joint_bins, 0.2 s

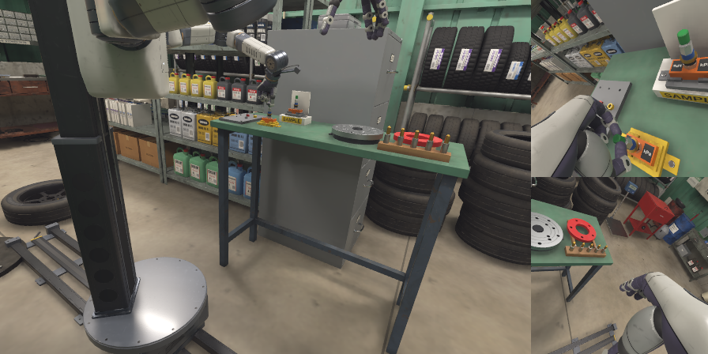R joints 92 56 -57 105 72 -97 42, 556 -286 1214, 0 0 -100, 100 0 0, 96, tips 15 -12 123, 21 106 124, 4 106 125, -13 107 122, -28 104 102. L joints 103 43 -118 98 77 -101 148, 536 326 961, 0 0 -100, 8 -100 0, 1, tips 18 -34 106, 18 -58 107, 6 -44 64, -9 -41 58, -21 -40 52. Torso joints 713. Base. Camera 230 -903 1129, 22 90 -38, 97 -22 5

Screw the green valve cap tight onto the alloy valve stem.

128 128 128 128 128 128 128 255 128 128 128 128 128 128 128 128 128 128 128 128 128 128 128 138 148 117 158 89 162 68 0 128 127 127 129 129 127 128 127 128 127 128 127 128 127 127 128 128 128 128
